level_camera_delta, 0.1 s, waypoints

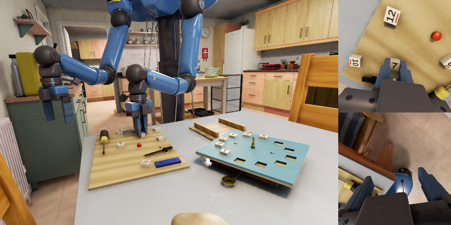R -420 164 651, 0 100 0, -91 0 42, 94. L -121 238 675, 1 100 0, -71 0 -70, 20. Base. Camera 267, -1 24 97, 100 5 0

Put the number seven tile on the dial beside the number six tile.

R500500500499500500500 L500494500499500501480 B500500500
